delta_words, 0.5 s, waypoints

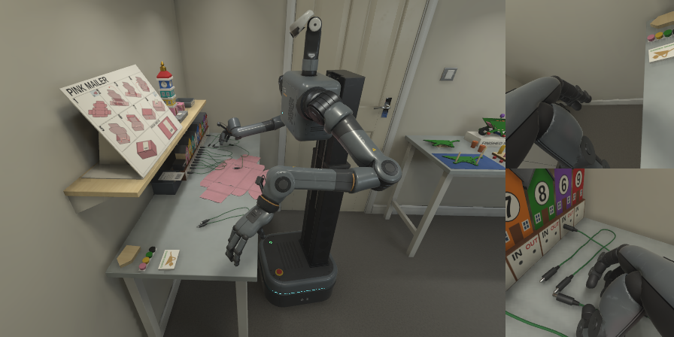R -223 709 1536, -46 89 -8, -5 6 100, 11, tips 17 27 107, 26 66 109, 6 44 75, -13 40 66. L -17 569 514, 0 100 0, 80 0 59, 96, tips 17 13 122, 29 -106 123, 6 -107 125, -18 -107 121. Base. Camera 743, 0 51 86, 100 0 0

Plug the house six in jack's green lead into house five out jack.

R left 27 down 31 away 1 ccw 5 open 1t500500500i500500500m500500500r500500500 L right 0 B500500500
